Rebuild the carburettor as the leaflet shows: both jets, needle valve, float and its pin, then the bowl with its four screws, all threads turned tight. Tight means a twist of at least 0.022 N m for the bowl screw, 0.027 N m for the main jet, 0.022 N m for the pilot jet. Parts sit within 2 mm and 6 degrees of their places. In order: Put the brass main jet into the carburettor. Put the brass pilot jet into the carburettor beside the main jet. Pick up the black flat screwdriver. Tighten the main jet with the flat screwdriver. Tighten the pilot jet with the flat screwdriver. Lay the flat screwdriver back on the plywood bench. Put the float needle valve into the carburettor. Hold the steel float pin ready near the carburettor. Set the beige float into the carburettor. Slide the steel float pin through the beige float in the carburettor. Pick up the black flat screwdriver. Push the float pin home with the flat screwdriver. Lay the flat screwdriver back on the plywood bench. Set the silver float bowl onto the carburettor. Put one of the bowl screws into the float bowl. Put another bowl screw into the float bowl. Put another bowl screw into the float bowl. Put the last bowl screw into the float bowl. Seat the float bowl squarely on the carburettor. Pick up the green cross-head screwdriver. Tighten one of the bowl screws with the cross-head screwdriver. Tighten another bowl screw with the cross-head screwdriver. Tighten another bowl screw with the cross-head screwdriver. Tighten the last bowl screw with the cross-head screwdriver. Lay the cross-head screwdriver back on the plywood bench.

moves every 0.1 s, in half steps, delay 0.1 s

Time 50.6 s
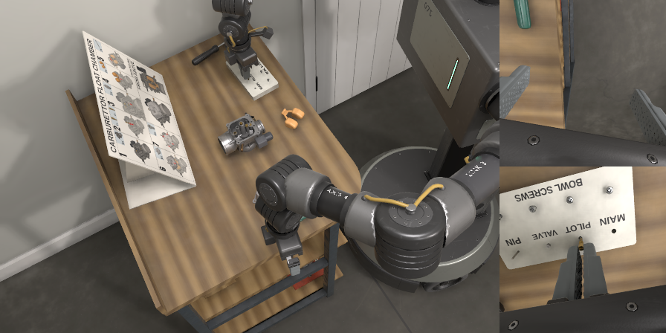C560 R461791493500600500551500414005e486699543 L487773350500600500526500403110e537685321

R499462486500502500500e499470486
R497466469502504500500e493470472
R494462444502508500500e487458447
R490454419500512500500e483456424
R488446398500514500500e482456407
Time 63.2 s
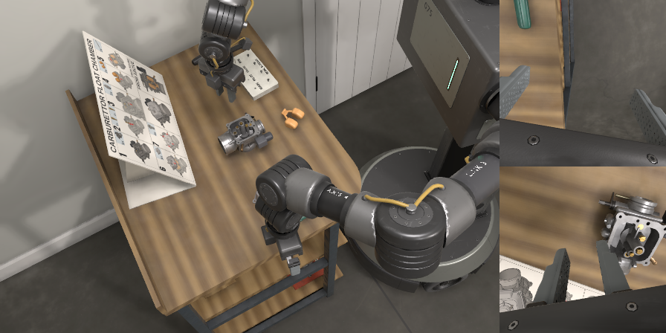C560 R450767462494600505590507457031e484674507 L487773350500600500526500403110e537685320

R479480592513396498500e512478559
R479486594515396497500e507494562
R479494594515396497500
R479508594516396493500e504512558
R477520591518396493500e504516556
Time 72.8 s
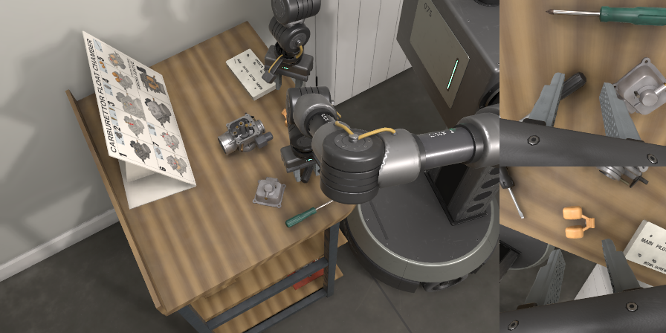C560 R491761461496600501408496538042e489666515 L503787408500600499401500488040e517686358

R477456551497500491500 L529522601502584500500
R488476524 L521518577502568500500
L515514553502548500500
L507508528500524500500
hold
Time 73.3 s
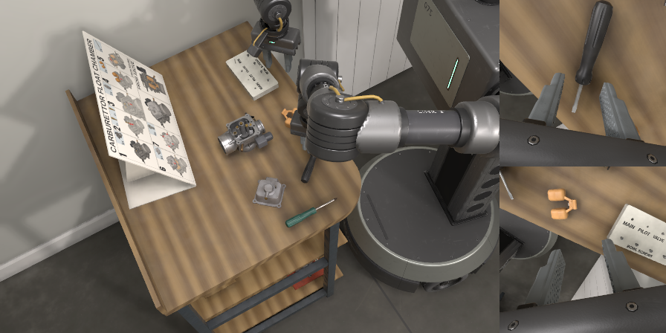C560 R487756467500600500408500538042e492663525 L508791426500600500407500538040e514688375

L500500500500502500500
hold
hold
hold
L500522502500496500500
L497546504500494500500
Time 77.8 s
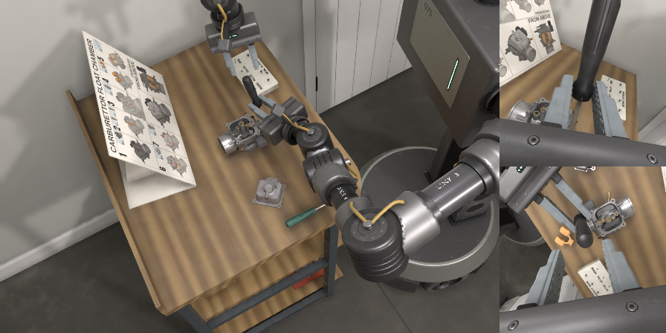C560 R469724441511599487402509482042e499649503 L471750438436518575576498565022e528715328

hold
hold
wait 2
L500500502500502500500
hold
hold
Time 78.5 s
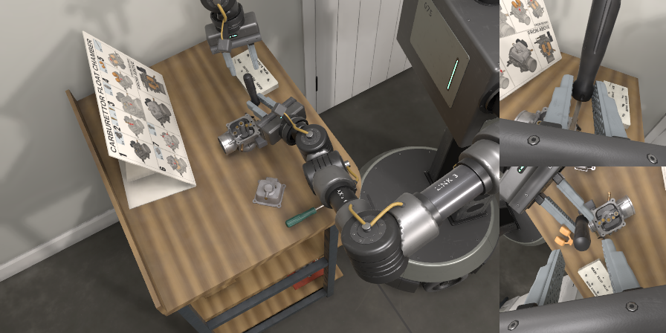C560 R469724441511599487402509482042e499649503 L471750438437517575576499564022e528715328

hold
R503516496
R505532493500500498500
R506546491
R505546493
R505546495
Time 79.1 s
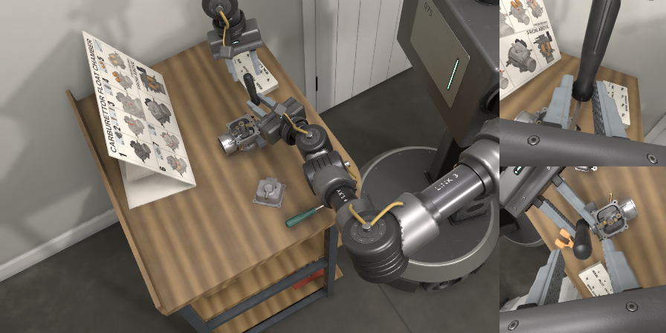C560 R470730439512598487402509482042e496653503 L471750438437517575576499564022e528715328

R505536495
R505524497
hold
hold
hold
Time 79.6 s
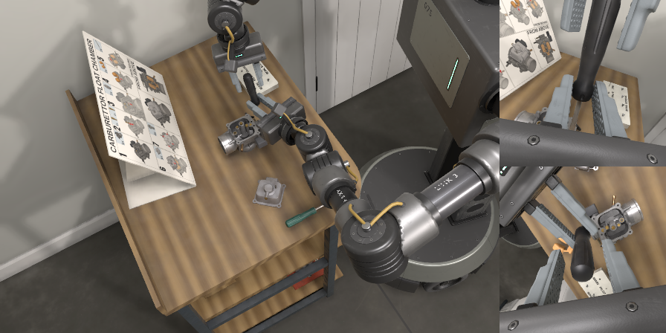C560 R471737439512598487402509482042e494656503 L471750438437517575577499564022e528715328

R500500500498498500460
R500500500498498500460
R500500502500500500460
R502498500500500500466
hold
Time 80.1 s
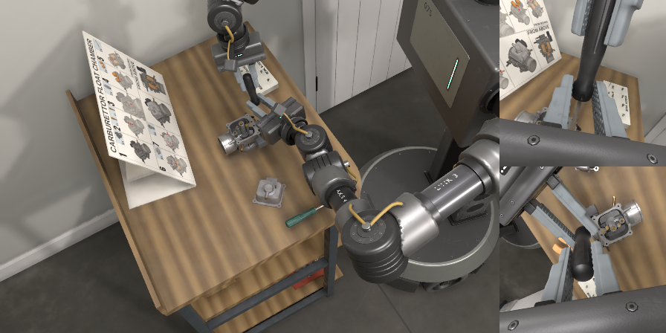C560 R471737439512598487402509482020e494656504 L471750438437517575577499564022e528715328

R502498500500500500500
R500500500
R500500500
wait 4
L502500500500500500516
hold
hold
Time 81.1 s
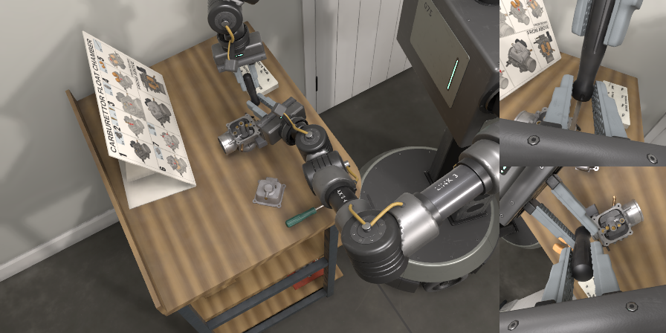C560 R471737439512598487402509482019e494656503 L471750438437517575577499564028e528715328

hold
hold
hold
L505498493
L515494482
L526492468
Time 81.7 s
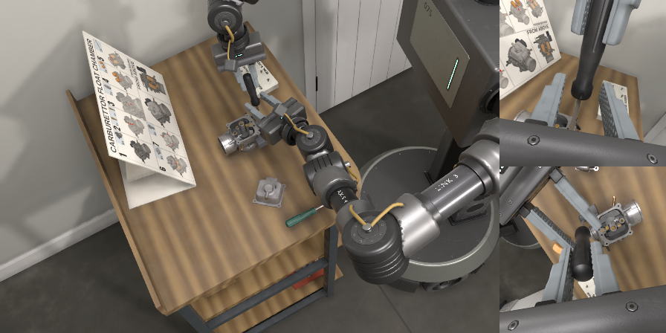C560 R471737439512598487402509482019e494656504 L472750437437517575576499564038e529715326

L536490460
L536490460
L531492465
L520494477
L510498490
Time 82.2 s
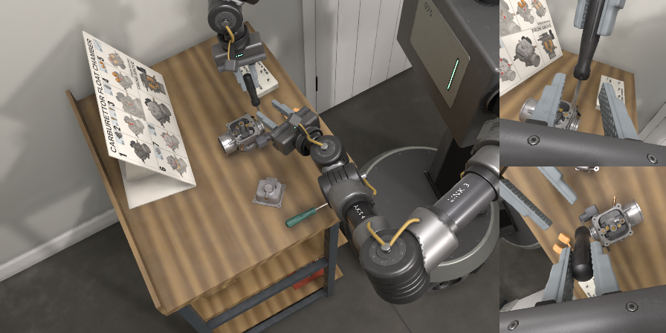C560 R471737439512598487402509482019e494656504 L480748428436517575576499565038e536714317

hold
hold
hold
R491504503501482504500 L498530500489504494530e493478507
R483510503502462511500 L494564501476512486500
R473518505503442515500 L490602500462520475500
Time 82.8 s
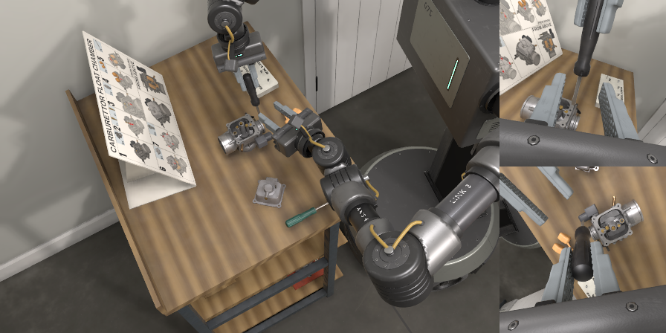C560 R471737439512598487403509479019e494656503 L480749428437519576577500564038e536713317

R466522506505430517500 L490624498455526470500e461448550
R462522507507422518500 L492624497459526470500e460466554
R464520508507422516500 L494608497468522476500e465486549
R472518507508436512500e504502468 L498584498482512487500e476514534
R479512504506452509500e498502477 L500562498
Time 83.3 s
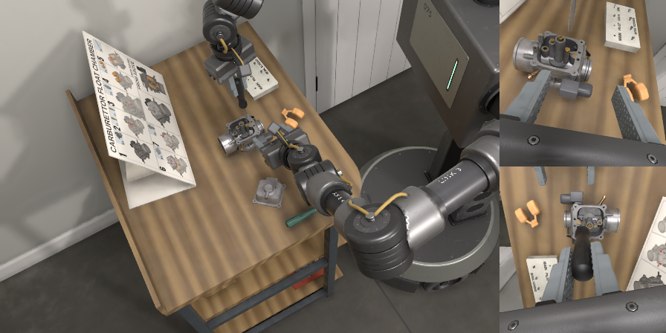C560 R462742441503600497434500425019e496653493 L478778428461555574588500547068e527705329

R489510502505474505500e498508487 L502542498
R494500501e501500494 L498514500498500500500
R500498500500498500500
L502498502
L502498500
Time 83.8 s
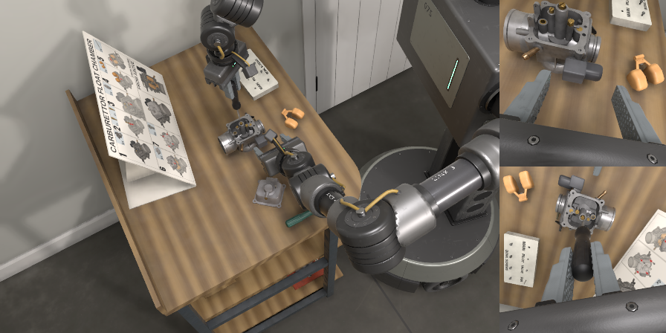C560 R460744441500600500447500415019e496655491 L477785428463557573589500546068e526708330

hold
hold
L500498498
hold
hold
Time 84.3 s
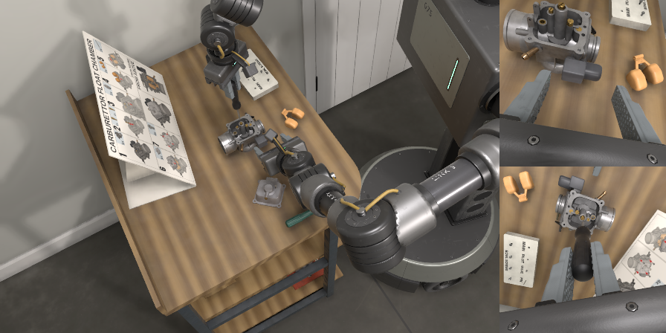C560 R460744441500600500447500415019e496655491 L478784428463557573589500546068e526708330

hold
L494508511
L488518524500498500500
L484524534
L482524533
L485520530
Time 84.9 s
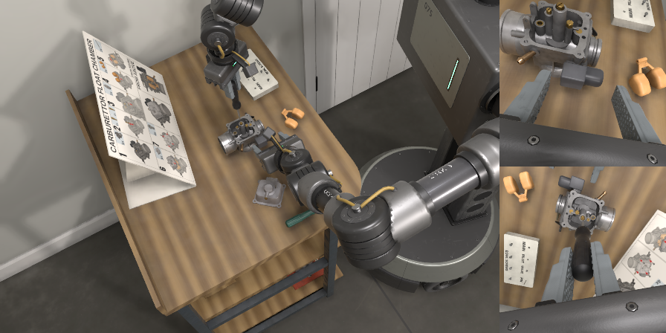C560 R460744441500600500447500415019e496655491 L475788432462557573589500546068e523712335

L488518524
L493510515
hold
hold
hold
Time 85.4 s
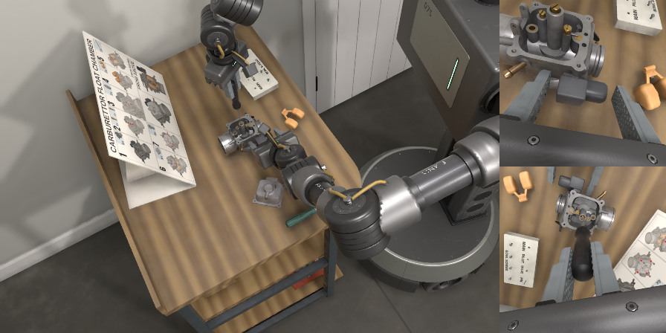C560 R460744441500600500447500415019e496655491 L473791436462557573589500546068e522715339

L500500498500500500460
L500500500500500500460
L500500500500500500460
L500500500500500500460
L500500500500500500460
L500500500500500500490
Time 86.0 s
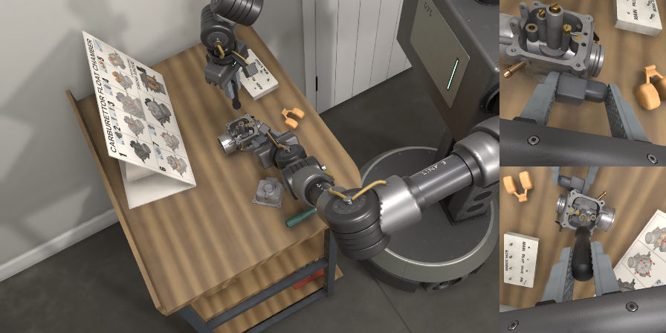C560 R460744441500600500447500415019e496655491 L473791436462557573589500546051e522715339

L500500500500500500490
L500500500500500500490
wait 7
L500502500
hold
hold
R500514500
R500526500500502500500
R502526500
R502516500
R502508500
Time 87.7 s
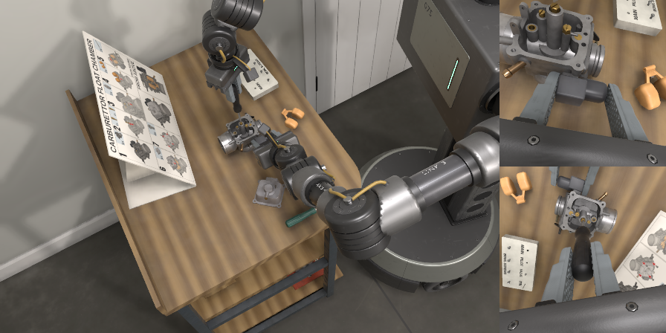C560 R460748441500600500446500416019e495657491 L473791436462557573589500546051e522715339

R500506502
hold
hold
R500502500
hold
R498500500
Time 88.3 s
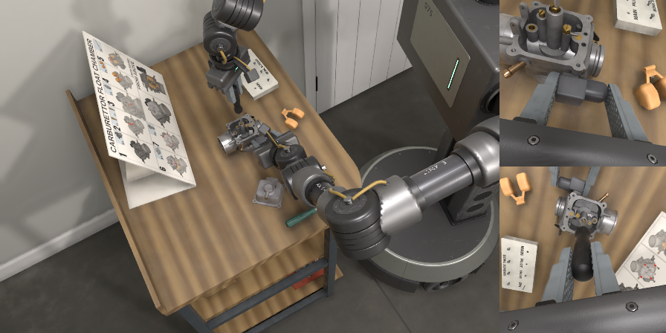C560 R460748441500600500446500416019e494657492 L473791436462557573589500546051e522715339

R498496502
hold
R498498500
R500504500
R500508500
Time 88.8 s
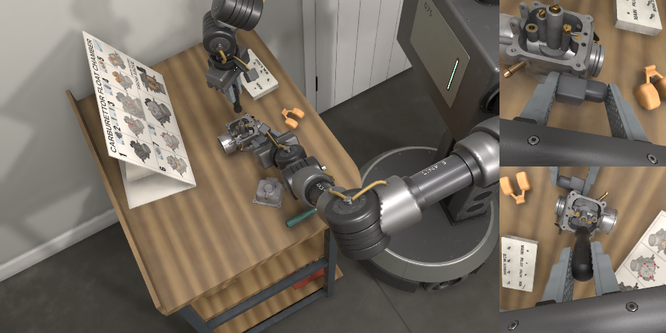C560 R460748441500600500446500416019e494657491 L473791436462557573589500546051e522715339

hold
hold
R500500500
R498496500
hold
R498498500
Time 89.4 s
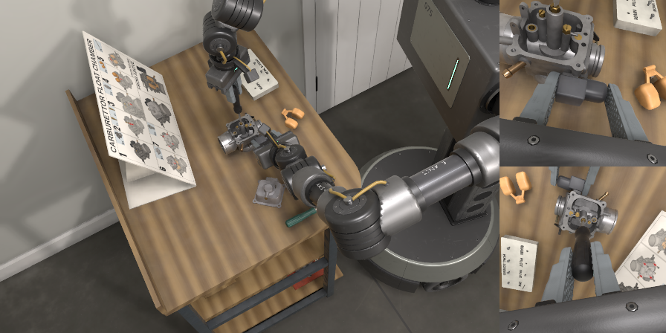C560 R460748441500600500446500416019e494657491 L473791436462557573589500546051e522715339

R500504500
R500508500
hold
hold
R500500500
R500496500
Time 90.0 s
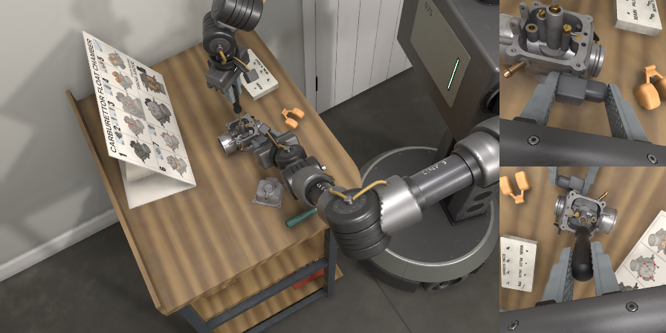C560 R460748441500600500446500416019e494657491 L473791436462557573589500546051e522715339

hold
R500498500
R502504500
R500508500
R500506500
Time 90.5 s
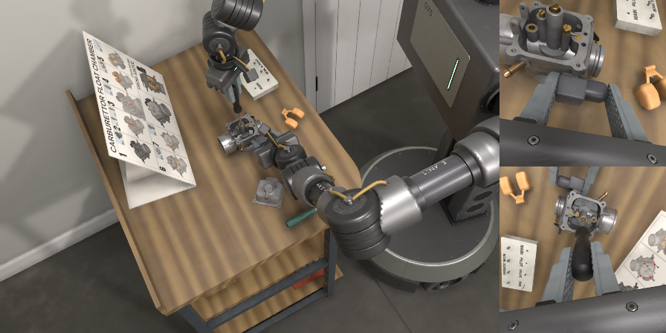C560 R460748441500600500446500416019e494657492 L473791436462557573589500546051e522715339

hold
hold
R498500500
R498496500
hold
R500500500
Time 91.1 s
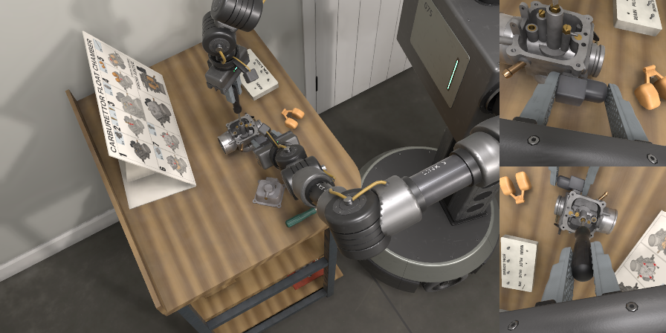C560 R460748441500600500446500416019e494657491 L473791436462557573589500546051e522715339

R500504500
R500508500
hold
hold
R500502500500544500500
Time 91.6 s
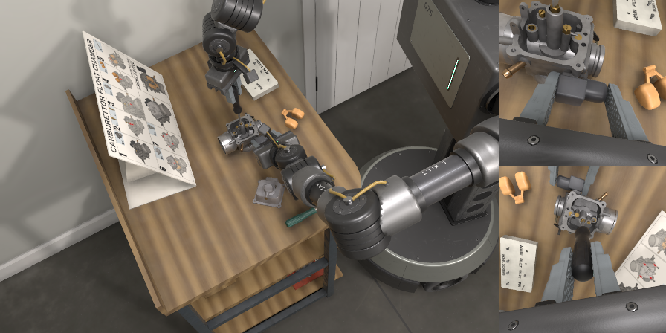C560 R460749441500600500446500416019e494658491 L473791436462557573589500546051e522715339

R500502500500586500500
R500502502500612500500
R500504502500618500500
R500502500500616500500
R500502500500616500500
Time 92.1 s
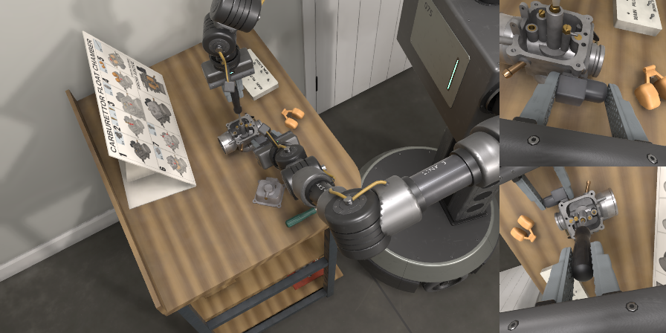C560 R460749441500600500401500484019e491662494 L473791436462557573589500546051e522715339

R500502500500618500500
R500502502500618500500e495508503
R500502500500618500500
R500502500500616500500e503496496
R500502500502616500500
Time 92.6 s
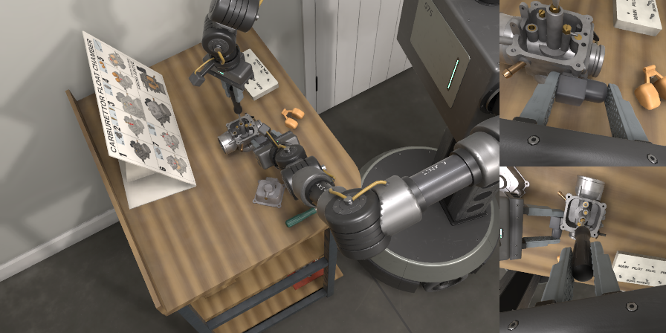C560 R460749441500600500426500567019e489665495 L473791436462557573589500546051e522715339

R500502500500616500500e503496496
R500502500500616500500
R500502500500616500500e503496496
R498502500502616500500
R498502500502610500500e503494494
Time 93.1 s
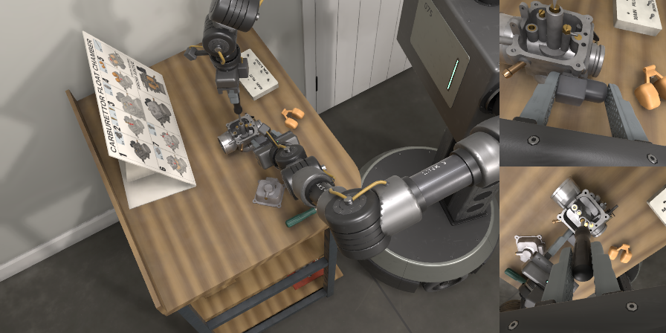C560 R460749441500600499514501599019e489666495 L473791436462557573589500546051e522715339

R500502500500572500500
R500502500500532500500
hold
hold
R500496500
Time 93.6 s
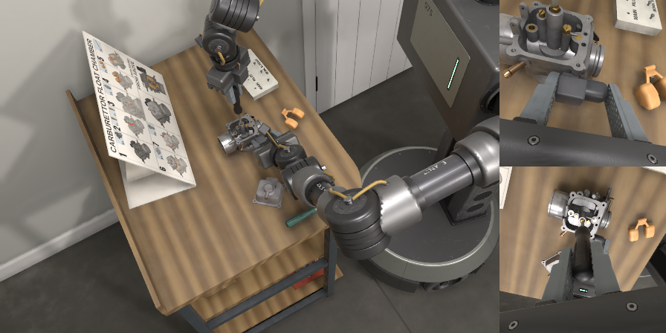C560 R460749441500600500554500584019e489665494 L473791436462557573589500546051e522715339

R500492500
R500490500
R500494500500492500500
R500496500500456500500e511484496
R500496500500414500500
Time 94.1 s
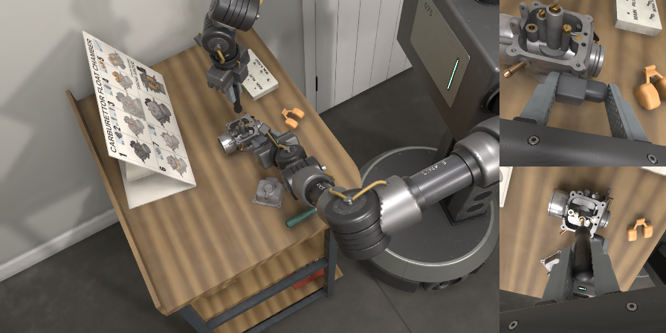C560 R460748441500600500545500589019e490663494 L473791436462557573589500546051e522715339

R500494500500390500500
R500494500500382500500
R500496500500384500500
R500496500500384500500
R500494500500384500500e506488499
